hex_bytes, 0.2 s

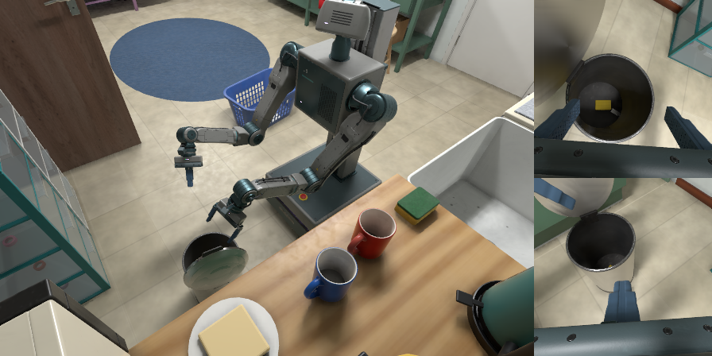R -328 994 858, 4 74 -67, -100 0 -6, 0. L -182 1018 646, -50 83 -25, -72 -25 64, 110. Camera 1548, 0 74 67, 100 0 0

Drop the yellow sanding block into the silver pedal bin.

800800800800800800FFF8047FB7B8800800800000
